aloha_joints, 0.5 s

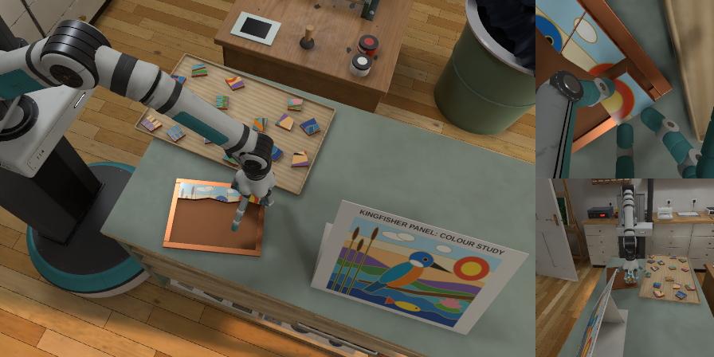R joints -9 51 77 0 52 -2, 695 103 49, 0 0 -100, 98 20 0, 38, tips 0 -28 148, 112 -36 129, 15 20 148, -16 23 149, -112 -36 129. Torso joints 683. Base. Camera 847 -332 1113, -12 42 -90, 94 35 4
[-0.160, 0.889, 1.348, 0.000, 0.900, -0.038, 0.24, 0.000, -0.028, 0.148, 0.112, -0.036, 0.129, 0.015, 0.020, 0.148, -0.016, 0.023, 0.149, -0.112, -0.036, 0.129, 0.683, 0.000, 0.000, 0.000]

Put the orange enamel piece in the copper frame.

[-0.160, 0.896, 1.369, -0.001, 0.874, -0.029, 0.15, 0.000, -0.016, 0.142, 0.112, -0.036, 0.130, 0.011, 0.010, 0.143, -0.013, 0.012, 0.144, -0.112, -0.036, 0.129, 0.683, 0.000, 0.000, 0.000]
